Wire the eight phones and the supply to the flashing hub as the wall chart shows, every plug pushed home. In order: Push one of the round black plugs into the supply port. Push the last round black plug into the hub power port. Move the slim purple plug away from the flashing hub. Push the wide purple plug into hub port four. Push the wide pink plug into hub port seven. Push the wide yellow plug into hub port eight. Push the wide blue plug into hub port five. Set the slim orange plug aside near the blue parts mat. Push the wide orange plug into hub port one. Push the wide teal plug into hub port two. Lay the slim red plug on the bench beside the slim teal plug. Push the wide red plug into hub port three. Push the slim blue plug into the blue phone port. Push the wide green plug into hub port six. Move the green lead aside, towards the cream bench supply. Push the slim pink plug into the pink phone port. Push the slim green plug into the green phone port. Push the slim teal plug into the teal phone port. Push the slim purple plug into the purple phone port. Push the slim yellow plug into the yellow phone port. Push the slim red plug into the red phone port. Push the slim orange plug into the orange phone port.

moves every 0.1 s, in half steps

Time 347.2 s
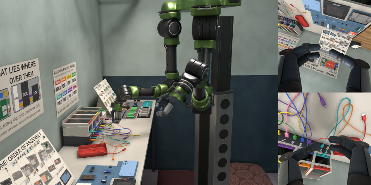C513 R458655688475597495544507410021t500481629i512518631m488518631e555600710 L517587522432568528487526404020t500519629i512482630m488482631e578599588

R591584552507442498500
R579594549505448497500
R560582537504460499500
R541564525502474501500
R523540515500486500500
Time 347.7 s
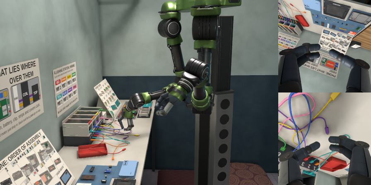C513 R472671696479597492570509430021t500481629i512518631m488518631e574597717 L517587522432568528487526404020t500519629i512482630m488482631e578599587

R514530510500492500500
R505518506
hold
hold
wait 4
R502510501
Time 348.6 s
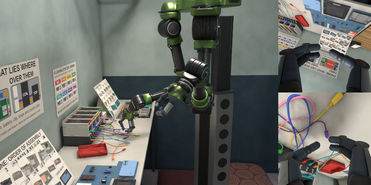C513 R473673697479597491572509431021t500481629i512518631m488518631e576596717 L517587522432568528487526404020t500519629i512482630m488482631e578599587

R504514501
hold
hold
hold
R501510502500498500500
R500524500500492500500
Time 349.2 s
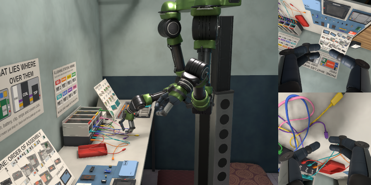C513 R474674697479597491572509431021t500481629i512518631m488518631e576596717 L517587522432568528487526404020t500519629i512482630m488482631e578599587

R499540498500486500500
R497552497500488500500
R499554498
R500546500
R502538501
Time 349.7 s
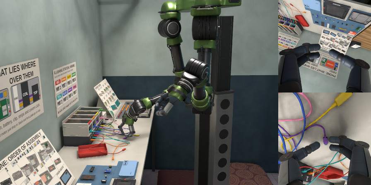C513 R473683696480597490577509436021t500481629i512518631m488518631e573597716 L517587522432568528487526404020t500519629i512482630m488482631e578599587

R502528501
R502520501
Ri500501501
R501508502
R499510502
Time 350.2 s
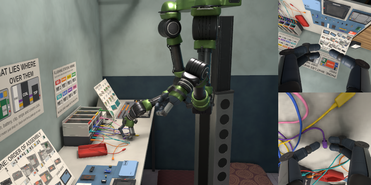C513 R473686696480597490577509436020t500481629i512517630m488518631e572597715 L517587522432568528487526404020t500519629i512482630m488482631e578599587

hold
Ri500501501
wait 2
R498510499
R496508499t500504500i500497501m500495500
Rt500505500i500496501
Rt500505500i500496501m500495500
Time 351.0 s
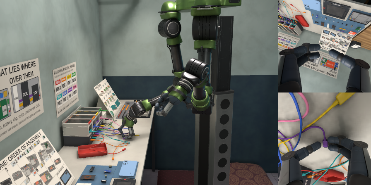C513 R473686696480597490577509436014t500484629i512515630m488515631e571597715 L517587522432568528487526404020t500519629i512482630m488482631e578599587

Rt500505500i500495500m500494499
Rt500505500i500495500m500494500
Rt500505500i500495500m500495500
Rt500501500i500500501m500499500
Rt500503498i500498499m500498498
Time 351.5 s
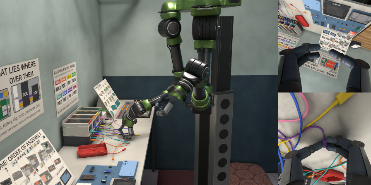C513 R472685696480597490577509436005t500488630i512511631m488510632e571597715 L517587522432568528487526404020t500519629i512482630m488482631e578599587

Ri500498498
Rt500504498i500496498m500496498
hold
Rt500504498
hold
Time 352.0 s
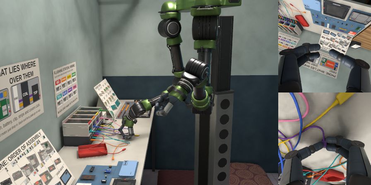C513 R472685696480597490577509436004t500490628i512511631m488510631e571597715 L517587522432568528487526404020t500519629i512482630m488482631e578599587

Rt500505497i500495497m500495497
Rm500494497
R501504502t500506497i500494497
R503496503
R507482506t500507496m500493496
R506466508500502500500t500508496i500494497
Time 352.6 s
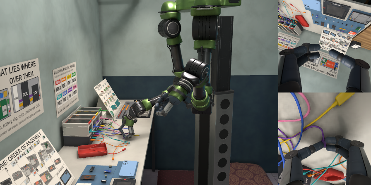C513 R473684696480597490577509436004t500490629i512510631m488510631e573597715 L517587522432568528487526404020t500519629i512482630m488482631e578599588

R489438509500518500500t500508495m500492496
R465408512500538500500
R443394529500556500500t500509494i500493496m500492495
R430398552500566500500
R417420575500574500500t500510494i500492496m500491495
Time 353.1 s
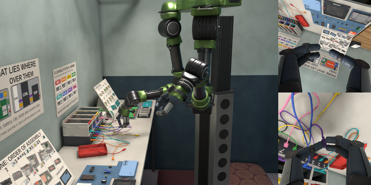C513 R465664701477597496555509417003t500490629i512510631m488510631e568598713 L517587522432568528487526404020t500519629i512482630m488482631e578599587

R407444587500578500500t500511493
R407476581500572500500
R410504565500562500500t500512492i500491495m500490494
R414530549502550501500
R417540540502542501500t500513491i500490494m500489494
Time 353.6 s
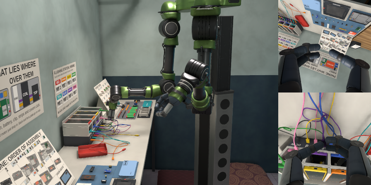C513 R444659717478597507506508401003t500490629i512510631m488510631e543600707 L517587522432568528487526404020t500519629i512482630m488482631e578599588

R435542529502532499500
R454532520501522498500
R476522512500512500500t500514489i500489493m500488493
R487514509500506500500
Rt500515489i500488493
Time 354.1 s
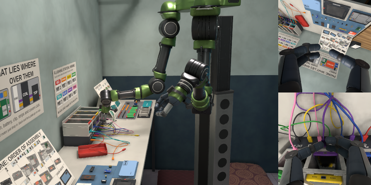C513 R434666721480597511490509401003t500490629i512510631m488510631e528598706 L517587522432568528487526404020t500519629i512482630m488482631e578599588

hold
Rt500516488m500487492
hold
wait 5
R502498501
R502496501
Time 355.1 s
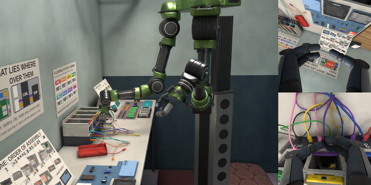C513 R434666722480597511489509401003t500490629i512510631m488510631e528598706 L517587522432568528487526404020t500519629i512482630m488482631e578599588

hold
hold
hold
R489500503
R478500504
R474500505
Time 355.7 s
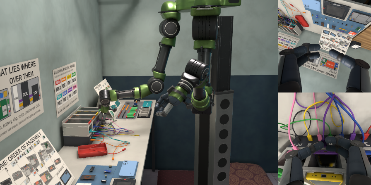C513 R432665722480597511489509401003t500490629i512510631m488510631e526597706 L517587522432568528487526404020t500519629i512482630m488482631e578599588

R480502502
R487502502
R489500501
R491500502
R491500502
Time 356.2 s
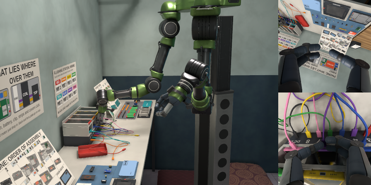C513 R429665722481598511489509401003t500490629i512510631m488510631e522596706 L517587522432568528487526404020t500519629i512482630m488482631e578599588

R491500502
R489498503
hold
hold
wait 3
R489498503
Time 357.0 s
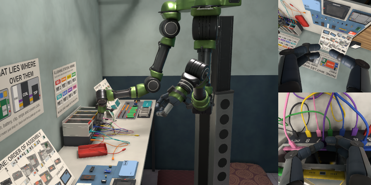C513 R428665722481598511489509401003t500490629i512510631m488510631e521596706 L517587522432568528487526404020t500519629i512482630m488482631e578599588

R485498502
hold
hold
R491498502
R498498501
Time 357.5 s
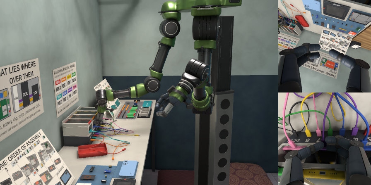C513 R428665722481598511490509401003t500490629i512510631m488510631e520596706 L517587522432568528487526404020t500519629i512482630m488482631e578599588

hold
hold
hold
hold
Rt500509494i500494497m500493496
Rt500499500i500499500m500499500
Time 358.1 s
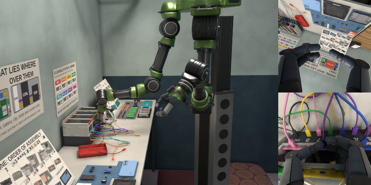C513 R428665722481597511490509401003t500490629i512510631m488510631e521596706 L517587522432568528487526404020t500519629i512482630m488482631e578599588

Rt500498500i500502500m500502500
Rt500497500i500503500m500503500
Rt500496500i500505500m500505500
Rt500495500i500506500m500507500
Ri500504500m500508500
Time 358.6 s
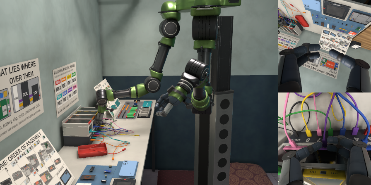C513 R428665723481597511490509401012t500485629i512515631m488512630e521596706 L517587522432568528487526404020t500519629i512482630m488482631e578599588

Rm500508501
Rt500499501m500508501
hold
R501502498495502503500
R508506500486502506500m500506502
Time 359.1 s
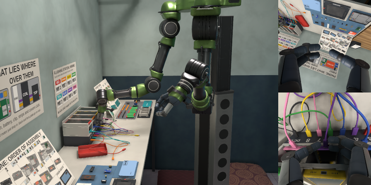C513 R428665723480597509489507401017t500483630i512516631m488517630e522596706 L517587522432568528487526404020t500519629i512482630m488482631e578599588

R510510501483502507500
R511512503488500505500
R506510502m500498500
R504504501498500501500m500496500
hold
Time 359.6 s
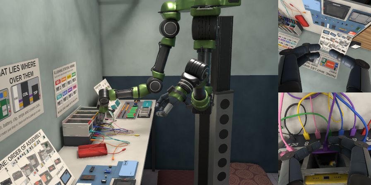C513 R429667722477597502489500401018t500483630i512516631m488519631e525597707 L517587522432568528487526404020t500519629i512482630m488482631e578599588

R502502501
Rt500505500i500495500m500494500
hold
Rt500505500i500495500m500494500
Rt500505500i500495500m500499499
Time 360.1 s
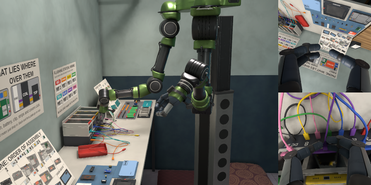C513 R429667722477597502489500401008t500487630i512512631m488513632e525597707 L517587522432568528487526404020t500519629i512482630m488482631e578599588

Rt500501500i500494500
Rt500501499i500499499m500498499
Rt500508495i500495496m500492497
Rt500514490i500490493m500488494
Rt500518487i500487492m500485492
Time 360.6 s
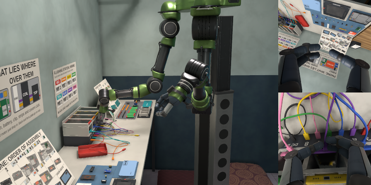C513 R429667722477597502489500401005t500490629i512510630m488513631e525597707 L517587522432568528487526404020t500519629i512482630m488482631e578599588

hold
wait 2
R501502502501500498500
hold
R498502501501500496500
R493502502
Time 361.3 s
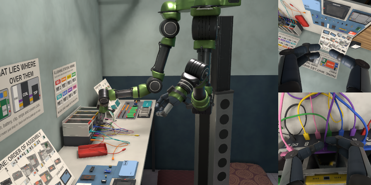C513 R429667722478598502489500401004t500490628i512510630m488513631e524597707 L517587522432568528487526404020t500519629i512482630m488482631e578599588

R489502503499500498500
R484502504
R482500503
R479500502
R478500504
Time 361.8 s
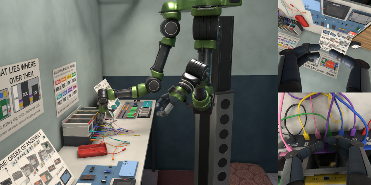C513 R429667722480598502489500401004t500490628i512510630m488513631e522596707 L518587522432568528487526404020t500519629i512482630m488482631e578599588

R477504506
hold
hold
R487504502
R496504501
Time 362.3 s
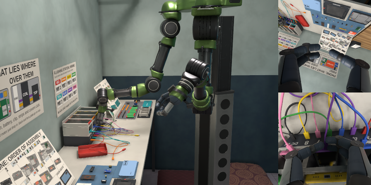C513 R428666723480598502489500401004t500491628i512510630m488513631e522596707 L518587522432568528487526404020t500519629i512482630m488482631e578599587

R500506500
hold
R498506499
hold
hold
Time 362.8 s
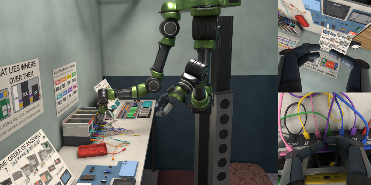C513 R428667723479598502489500401004t500491628i512510630m488513631e523596707 L517587522432568528487526404020t500519629i512482630m488482631e578599588

hold
Rt500513491i500489494m500487493
Rt500505496i500496497m500494496
Rt500495500i500505499m500502499
Rt500491501i500508500m500505500
Rt500491502i500508501m500505501
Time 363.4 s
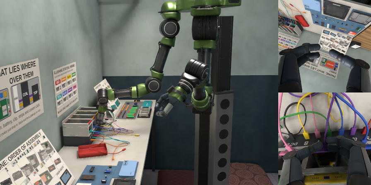C513 R428667723479598502489500401011t500486628i512513629m488514630e522596707 L517587522432568528487526404020t500519629i512482630m488482631e578599588

Ri500505501m500505501
Rt500498501i500502501m500505501
hold
R502494499t500501500m500504501
R507480498
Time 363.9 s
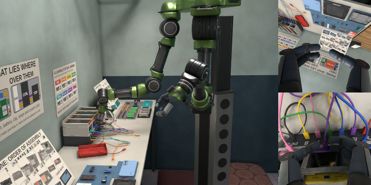C513 R428666723479598502489500401021t500481630i512518631m488519631e523596707 L517587522432568528487526404020t500519629i512482630m488482631e578599588

R513466498
R517456499i500499500m500500501
R530450497496514505500i500500499m500499500
R548446493489538517500m500498500
R566448490479560527500m500498499
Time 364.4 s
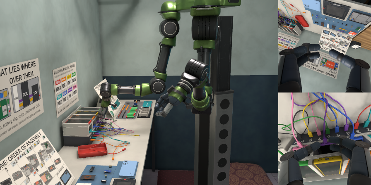C513 R434655721473596501476495403020t500481630i512518630m488519631e530598707 L517587522432568528487526404020t500519629i512482630m488482631e578599588

R576450489472572531500
R581460487470578531500i500500501
R584474485467582528500
R582490485466584523500
R579504486466584517500
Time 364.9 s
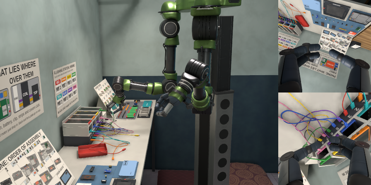C513 R452648718453588503429464439020t500481630i512518631m488518631e550600708 L517587522432568528487526404020t500519629i512482630m488482631e578599588

R575516487465584512500
R573528486465586506500
R569534485464586502500
R565538486466586496500
R558540488467586492500
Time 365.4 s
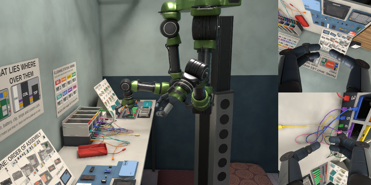C513 R467654714455588512412454506020t500481630i512518631m488518631e563599708 L517587522432568528487526404020t500519629i512482630m488482631e578599588

R554542487468586488500
R552544488469584484500
R550542488470584481500
R547540489471584477500
R545540488473584473500
